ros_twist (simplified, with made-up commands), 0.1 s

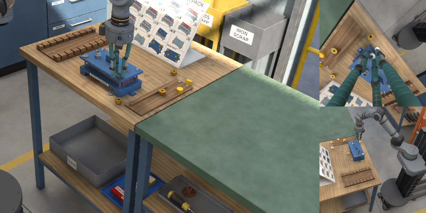R 436 -446 966, 0 0 -100, -100 0 0, 26. Base. Camera -559 -1476 1812, 64 52 -57, 68 -73 10

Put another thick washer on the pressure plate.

twist: {linear: {x: 0.008, y: -0.014, z: 0.000}, angular: {x: 0.00, y: 0.00, z: 0.00}}
gripper: {position: 0.017}
cmd_vel: {linear: {x: 0.000, y: 0.000}, angular: {z: 0.00}}
